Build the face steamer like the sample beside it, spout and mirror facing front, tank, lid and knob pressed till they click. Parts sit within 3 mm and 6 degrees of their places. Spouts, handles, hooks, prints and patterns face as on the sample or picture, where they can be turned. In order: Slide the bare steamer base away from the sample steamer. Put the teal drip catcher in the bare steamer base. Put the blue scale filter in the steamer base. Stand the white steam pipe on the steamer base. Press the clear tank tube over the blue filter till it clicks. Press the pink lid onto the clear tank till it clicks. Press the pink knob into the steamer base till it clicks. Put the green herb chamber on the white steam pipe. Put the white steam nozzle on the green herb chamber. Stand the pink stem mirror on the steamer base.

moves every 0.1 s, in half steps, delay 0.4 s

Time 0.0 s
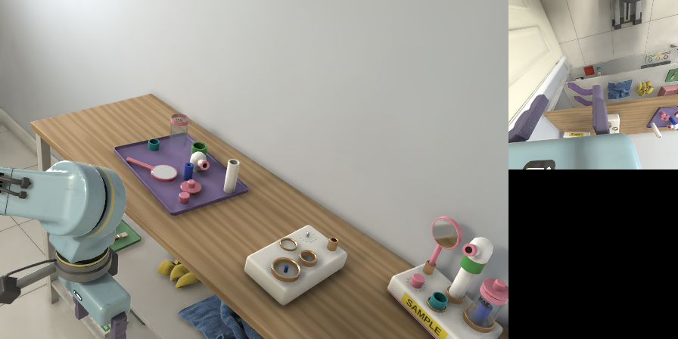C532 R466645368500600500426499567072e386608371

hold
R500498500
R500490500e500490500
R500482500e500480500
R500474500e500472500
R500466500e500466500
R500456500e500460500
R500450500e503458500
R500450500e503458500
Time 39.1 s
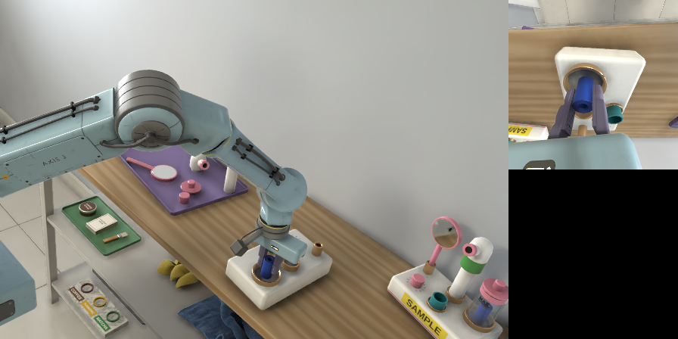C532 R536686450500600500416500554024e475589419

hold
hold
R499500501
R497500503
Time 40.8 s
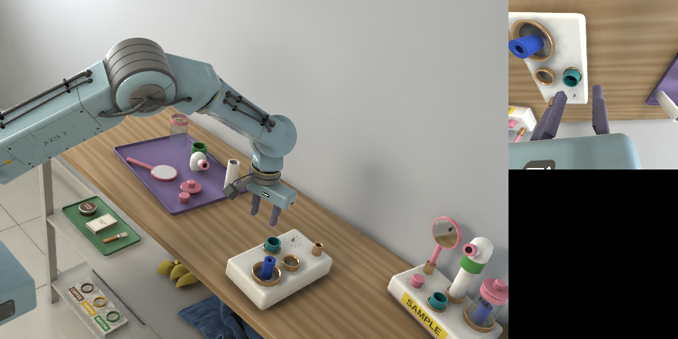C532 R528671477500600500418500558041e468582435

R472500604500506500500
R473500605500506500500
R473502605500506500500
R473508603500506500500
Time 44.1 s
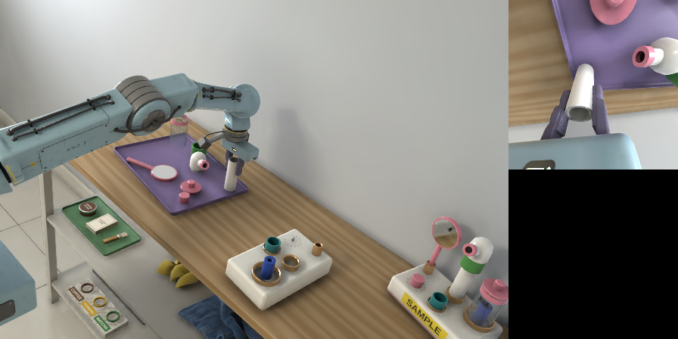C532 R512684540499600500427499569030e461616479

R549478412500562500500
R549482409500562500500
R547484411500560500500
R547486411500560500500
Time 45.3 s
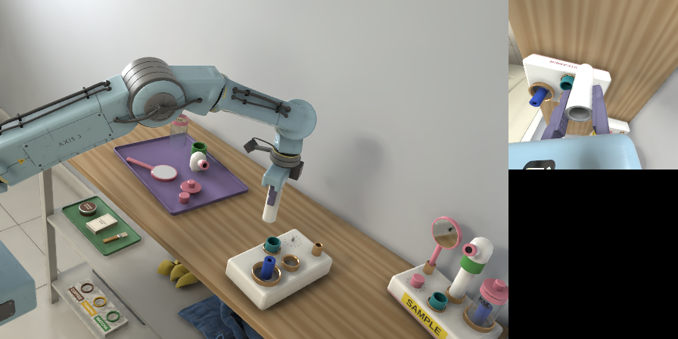C532 R541668487499600501541500591030e471596451

R531518440499524499500
R516522468
R507516487500500500500
R503512497
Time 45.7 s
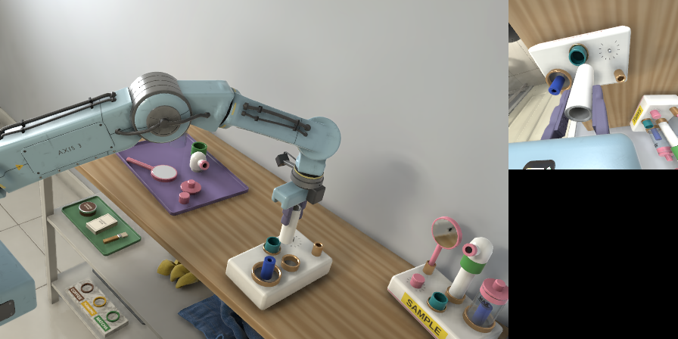C532 R552667467499600501575500566030e476598442

R500506500
hold
hold
hold
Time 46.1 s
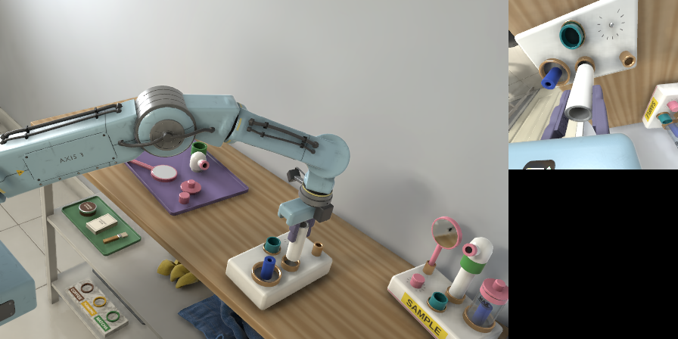C532 R555671460499600501579500561030e479602438

hold
R500502500
R496506498
R496510498
R499510499
R501512499
R500512500
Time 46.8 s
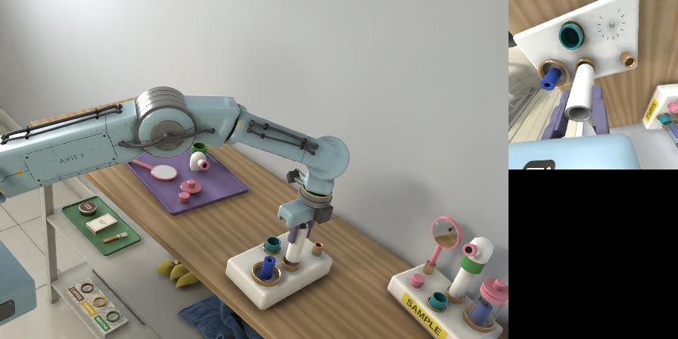C532 R555672460499600501579500561030e479603438

R500510500
R500512500
R500514500
R500514500
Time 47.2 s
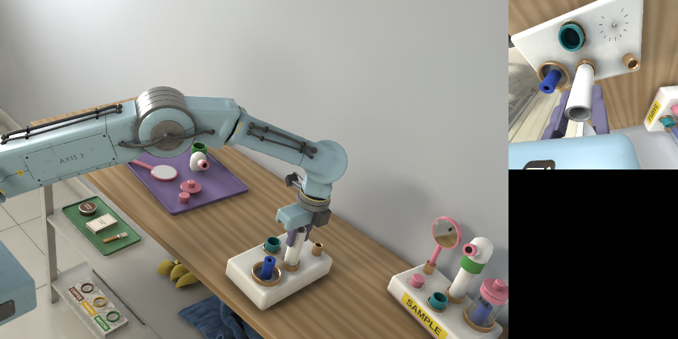C532 R555674460499600501579500561030e479603438

R500514500
R500514500
R500516500
R500520500
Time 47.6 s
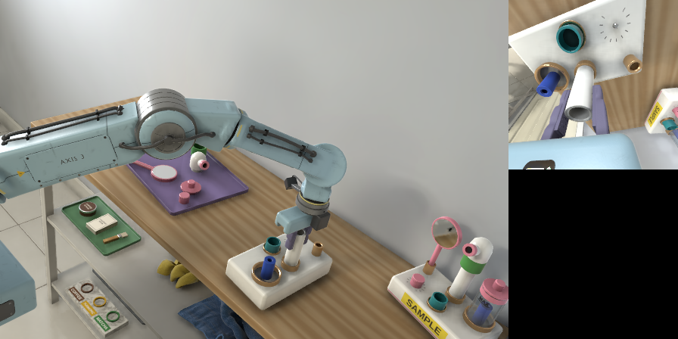C532 R555676460499600501579500561030e479604438

R500526500
R500530500
R500534500
hold
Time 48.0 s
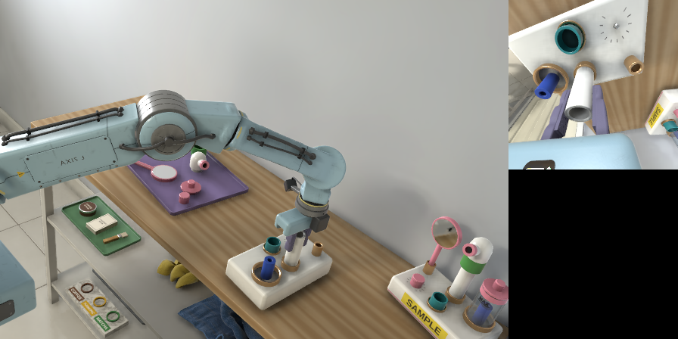C532 R555677460499600501579500561030e479604438

hold
R500518500
R500504500499500499511
R500502500
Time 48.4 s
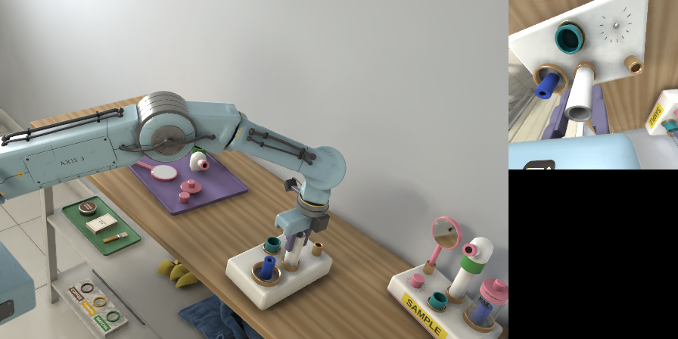C532 R555677460499600501579500561030e480605438

R500498500
R500498500500502500500
hold
R503500503
R506494503
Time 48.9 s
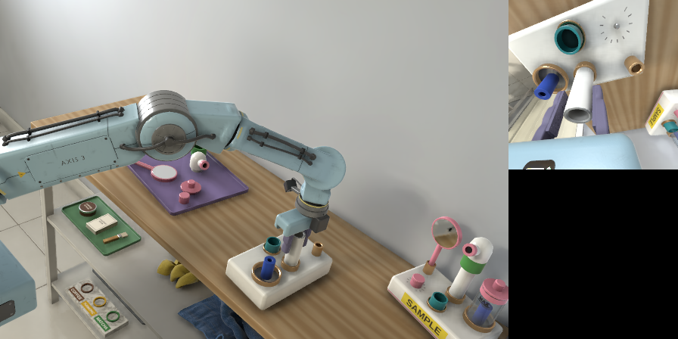C532 R555678460499600501579500561041e479604439

R503472503
R498448504
R485434522
R472438546501502501500e478462515
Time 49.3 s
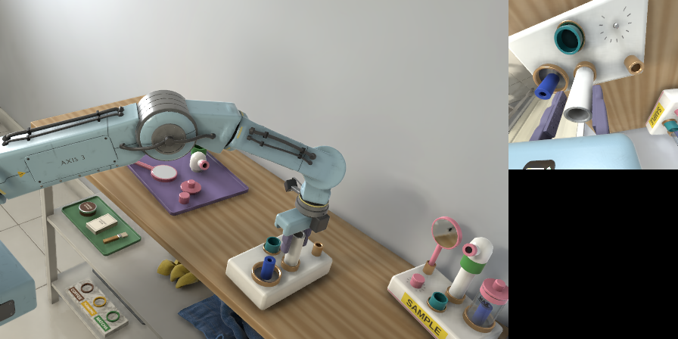C532 R555677460499600501580500560041e479605439

R457458571503508503500e474464525
R450482584506512503522
R447498592507516504500
R445502591507520504500
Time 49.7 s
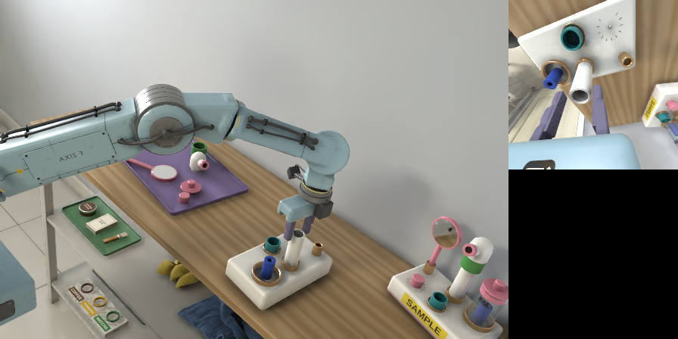C532 R554668462499600501580500560041e478601440

R445504591507520504500
R445506593510520504500
R447508592510520504500
R445508591510520504500
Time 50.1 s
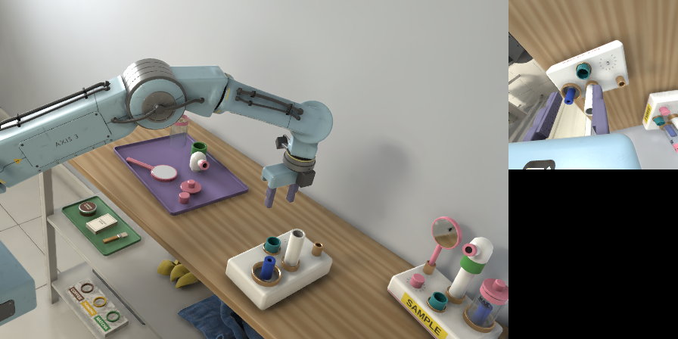C532 R544662480497600504585500553055e472594447

R445506593508520503500
R445506593508520503500
R447508592510518502500
R445508593511518503500
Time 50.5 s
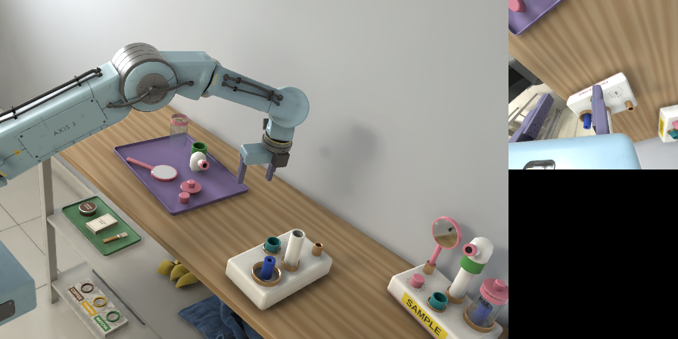C532 R532663501495599511592501539063e466591456

R445506593511520503500
R448506594510520502500e472508538
R447506592508520500500e472510538
R445508593510520502500
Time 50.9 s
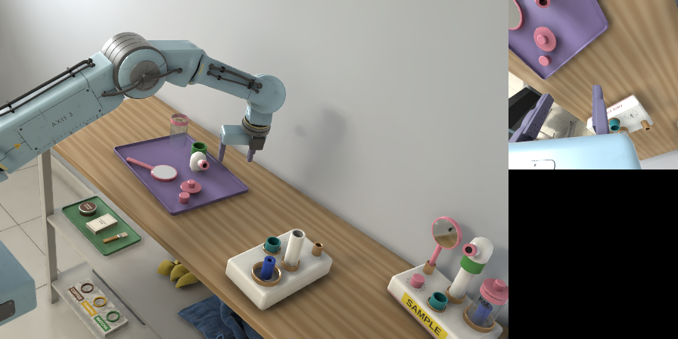C532 R518665524495598519597501523063e458591468

R447506592511520500500
R450506592510520499500
R447506592510518499500
R445508593510518499500
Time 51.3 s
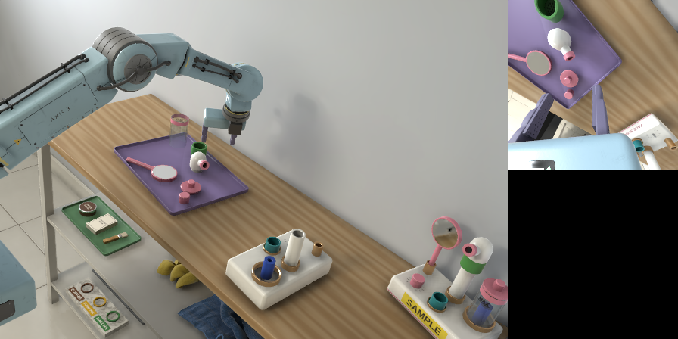C532 R506666544497596527600501507063e451594477

R447508592510520499500
R447512592510520499500
R448518591510514499500
R453524584507508499500
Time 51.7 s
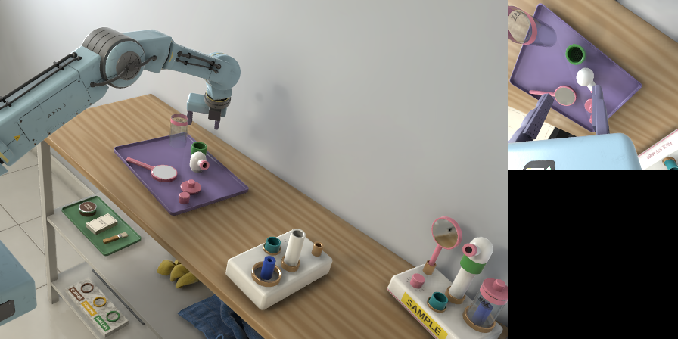C532 R494668565501594534600501492063e443599488

R465528559
R478528535501502499500
R494520514
R497514506500500500500
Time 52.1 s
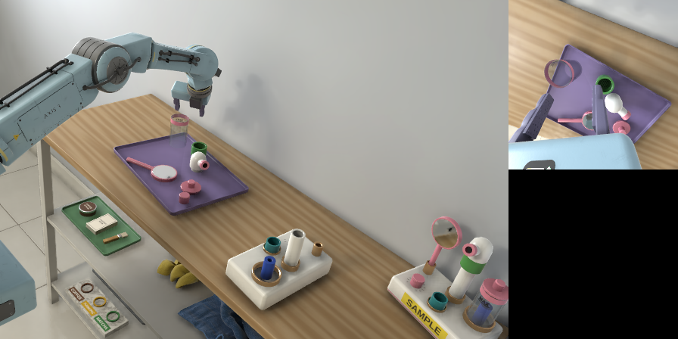C532 R484670583506592539598501480063e437608496

hold
hold
R501500499
hold
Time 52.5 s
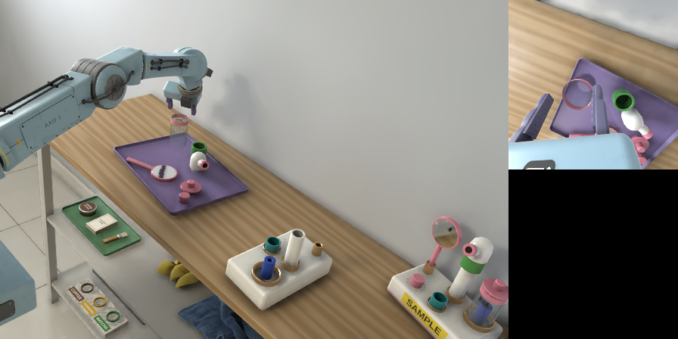C532 R479676591508591540597501478063e434620501

R500500500
hold
hold
hold
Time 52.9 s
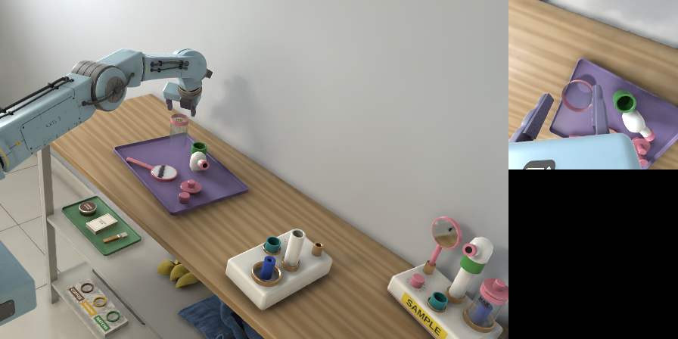C532 R479677591508592539597501478063e434621501

R497524497
R496550496
R497566497
R500568500
R499552501
R496526501
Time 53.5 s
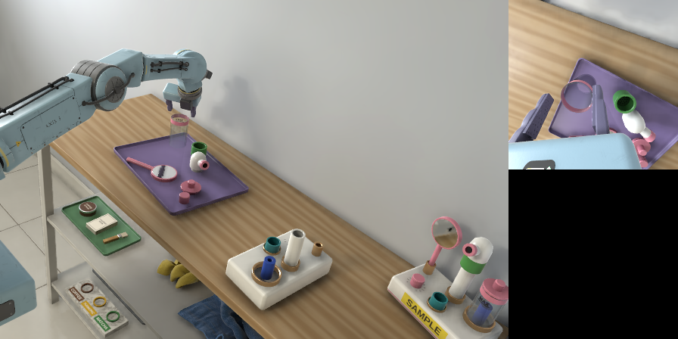C532 R479679591508592539597501478063e434621501

R496508498
hold
R500500500
R500500500501500501482
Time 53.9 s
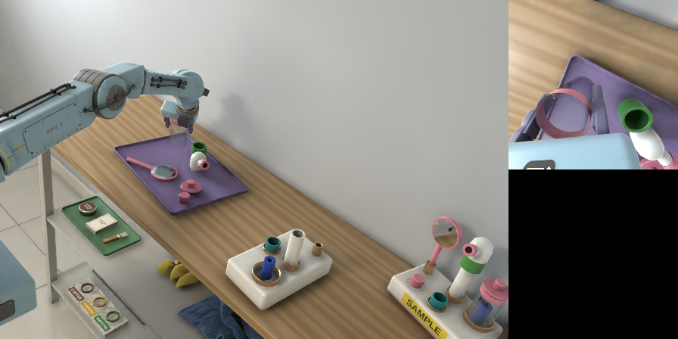C532 R478692591508592539597501478063e434627502

hold
hold
hold
R500496500
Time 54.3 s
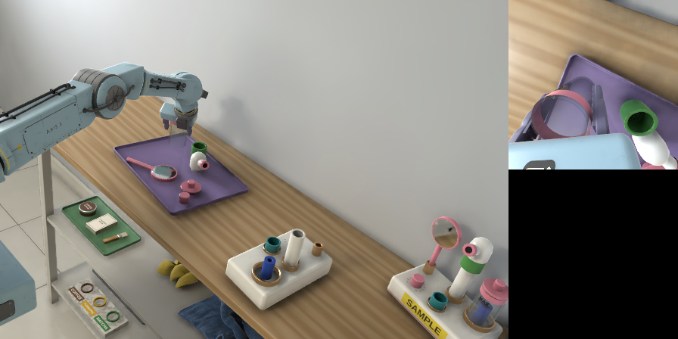C532 R477693591508591540597501478063e434626502

R501474499
R504446490
R515426469500498500500
R525420448
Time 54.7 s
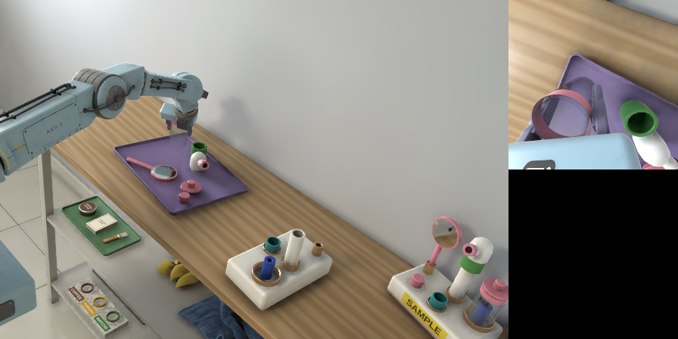C532 R477693591507591540597502478054e434626502

R536434427500496500500
R542452416499492501500
R545466408499490501500e538424436
R546476404500490500500e541434433
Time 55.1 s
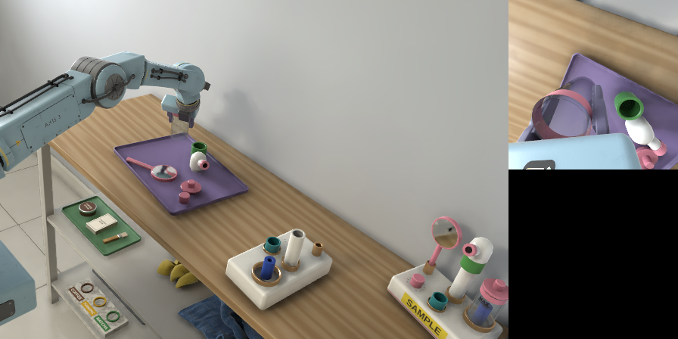C532 R479683588507591540598502479054e434616500

R546484404500490500500e540446434
R546488406499490501500e538456436
R546490404499492501500e538462436
R548490402500492500500e537466432
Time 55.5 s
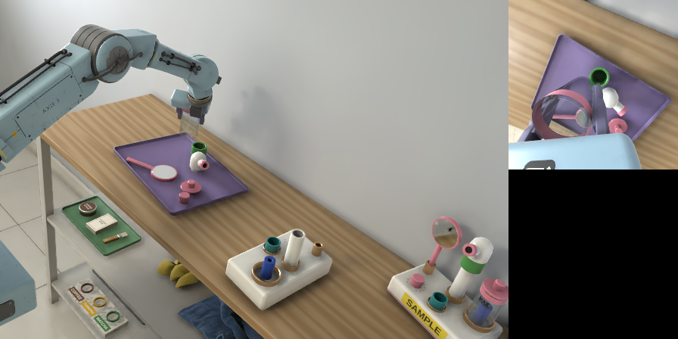C532 R487672571505591541599502484054e440596488

R546490404500490500500e536472433
R545490405499490501500e534478434
R546490404500490500500
R548490402500490500500
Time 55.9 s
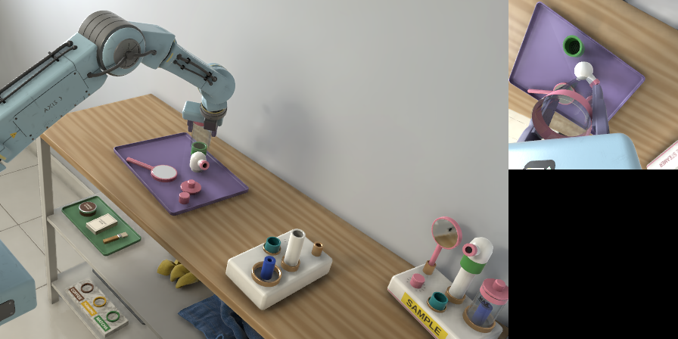C532 R497668549502591541600502491054e448585473

R546488404499490501500
R543490406499490501500
R546490404500490500500
R546490404500492500500
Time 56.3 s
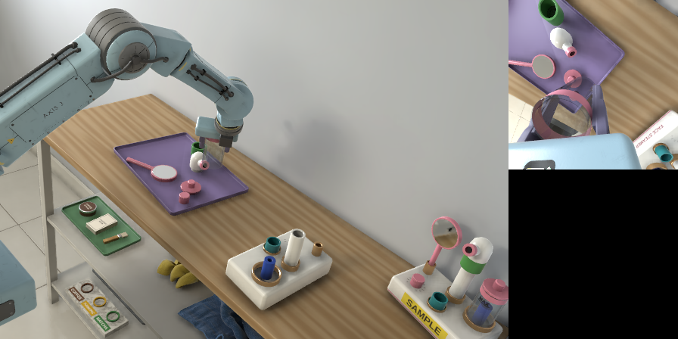C532 R509666525499591542600501500054e457579454

R545490405500492500500
R545490405500490500500e524504438
R545490405500490500500e523508440
R545490405500490500500e523512445
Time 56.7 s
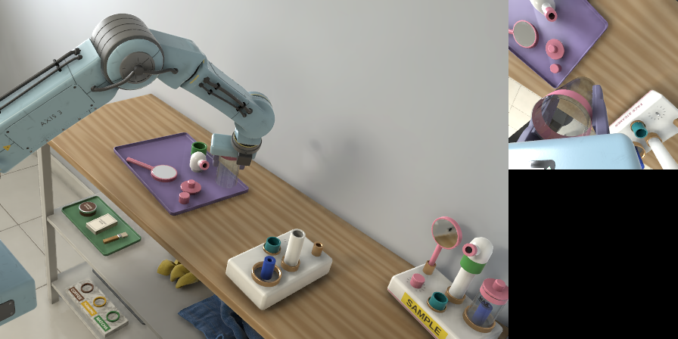C532 R519663504496591541600501508054e462577441

R545492405500490500500e522516448
R546496404500490500500e524520450
R546504404499492501500e525526451
R543516409497494500500
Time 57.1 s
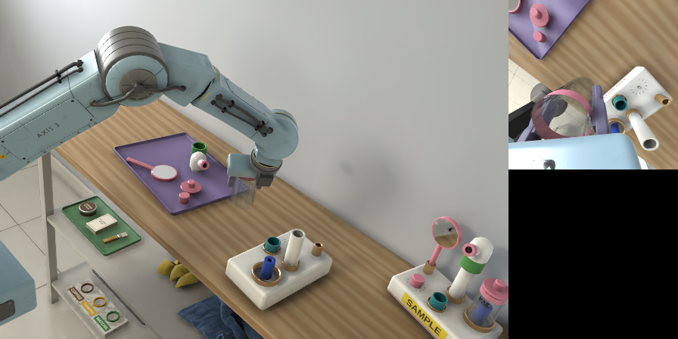C532 R529661483493591541599501515054e467579428

R536542424500496500500
R525562445500498500500
R515562469
R506548492
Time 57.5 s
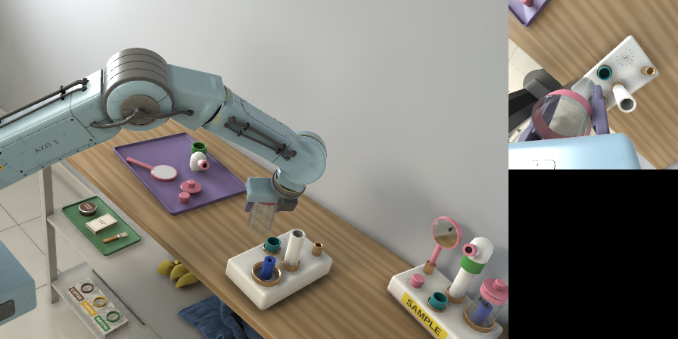C532 R538660464490591541598501522054e471582420

R500530500
R499518501
hold
hold
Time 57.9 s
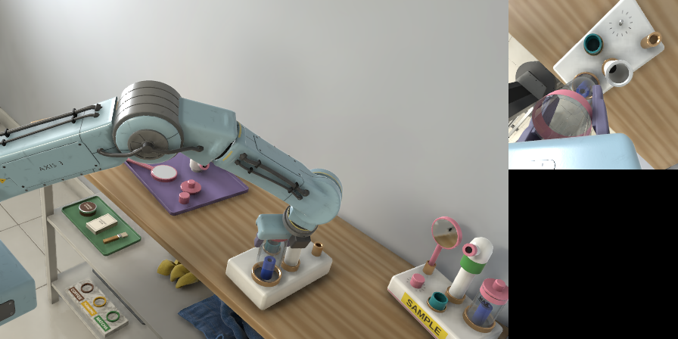C532 R544673452489591540597501524054e478592414

hold
hold
hold
R500502500500496500500
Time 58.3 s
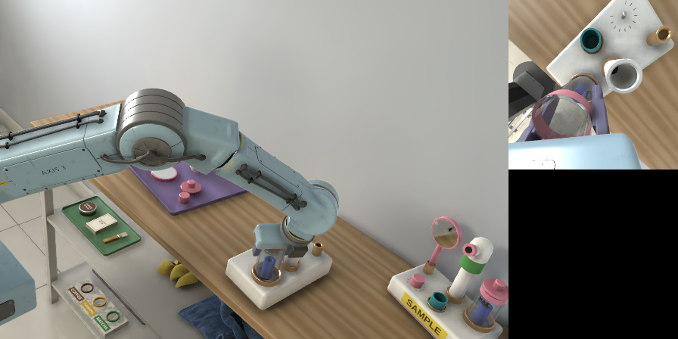C532 R544676452490591540597501523054e478593414

R499504501500488500500
R499508501500488500500
R499508501500494500500
R499510501
R500510500
R500510500
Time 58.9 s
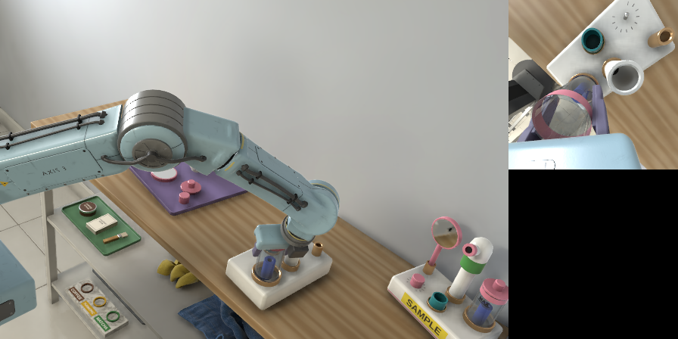C532 R544677452488591540596501527054e479594414

R500510500
R500510500
R500510500
R500510500
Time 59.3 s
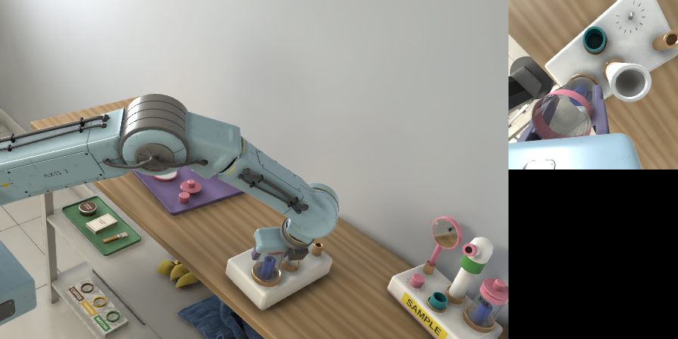C532 R544679452487591540595501530054e479596414

hold
hold
R500514500
R500518500
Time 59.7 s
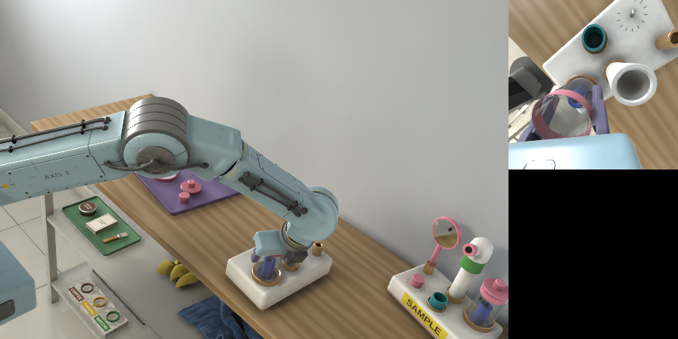C532 R544680452487591540595501530054e480597414

R500522500
R500526500
R499528499
R499532499
R500536500
R500540500
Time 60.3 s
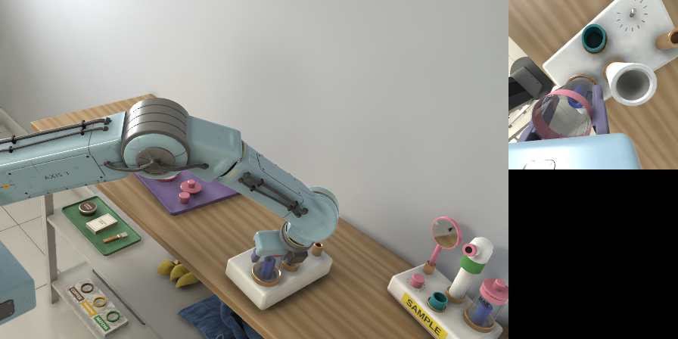C532 R544680452486591540595501530054e480597414

R500544500
R499548499
hold
hold
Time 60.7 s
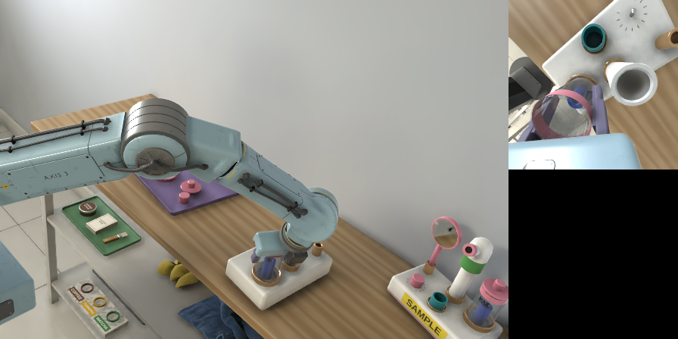C532 R544681452487591540595501530054e480597414

R497524500
R497506500500498500511
R499502501
hold
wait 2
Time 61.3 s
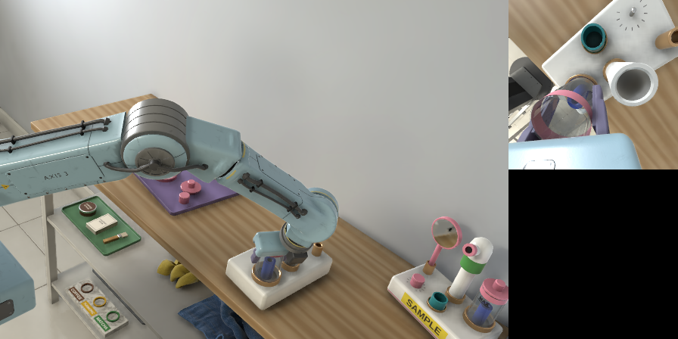C532 R544681452487591540595501530054e480597414

R500500500
R504496502
R504472502
R500446503
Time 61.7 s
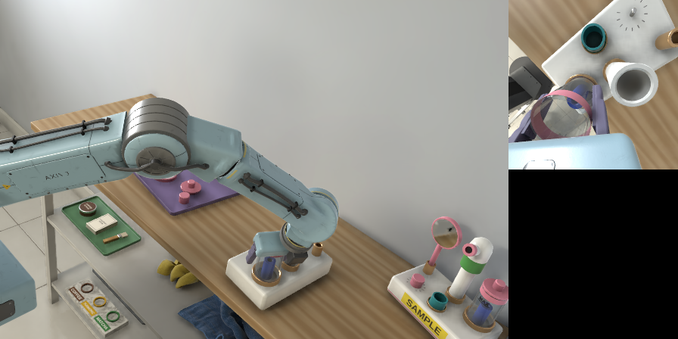C532 R544681452487591540595501530065e480597414

R493422510e477458499
R484420524499500499500e473452506
R468448550496502498500
R449488577493504498465
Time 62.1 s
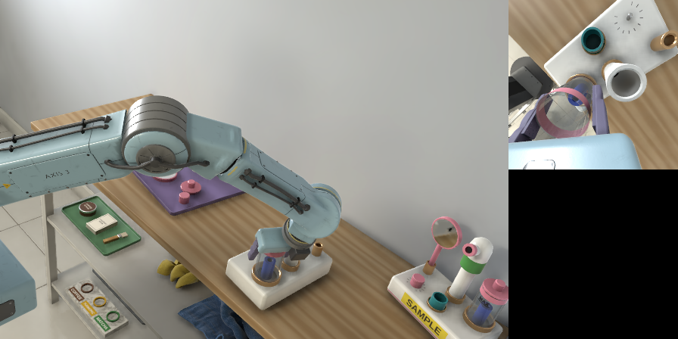C532 R544674452487591540595501530065e479594415

R443514588489506497500
R443520585486506497500
R444524586485506495500
R444528584486506497500
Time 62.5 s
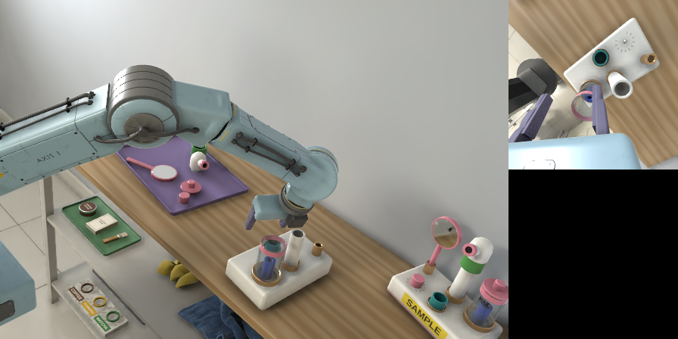C532 R537664463488592537596501529065e472584420

R443528585486506497500
R443530585486506497500
R443528585486506497500e471504571
R444528584486506497500
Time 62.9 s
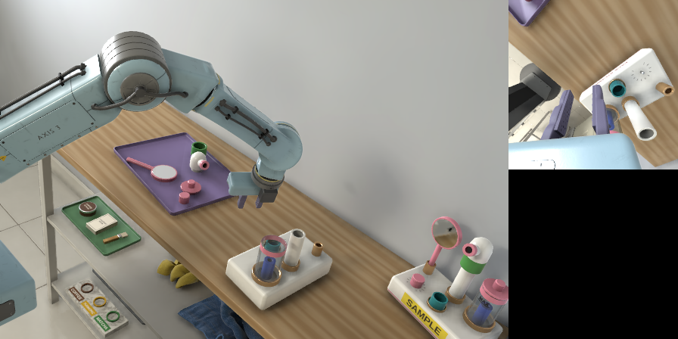C532 R524669482492596527597501524030e465579436

R446528585486506497500
R443530588486506497500
R443532585486506497500
R444534584486504497500
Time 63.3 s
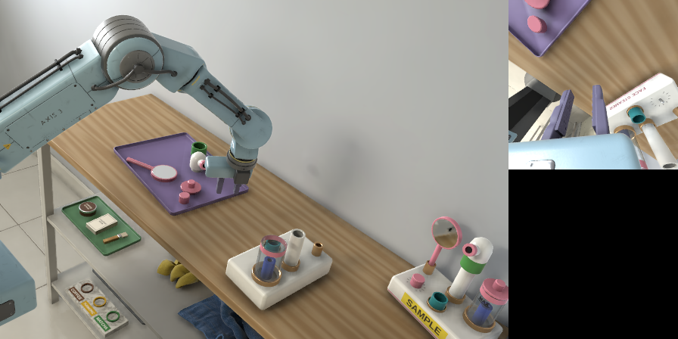C532 R512675500496599517598501520030e459579452

R446538582487504498500
R449542577490504498500
R463540554
R478536532499500499500
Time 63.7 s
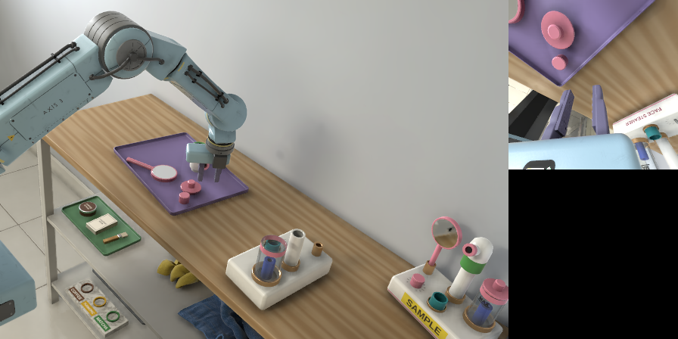C532 R499682519498600506599501515030e450585471

R493524513
R496516504500500500500
R500506500
hold
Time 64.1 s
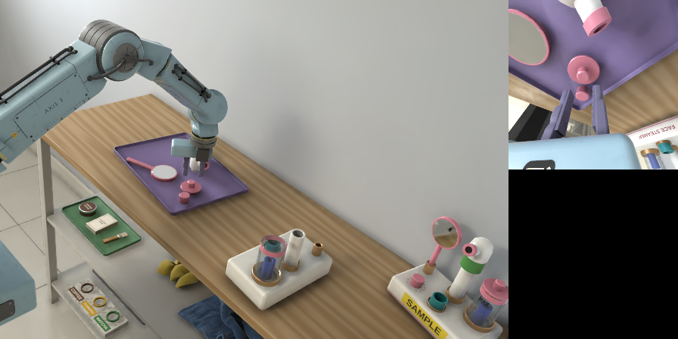C532 R491691531499600501599501513030e445593482

hold
hold
hold
R501520499
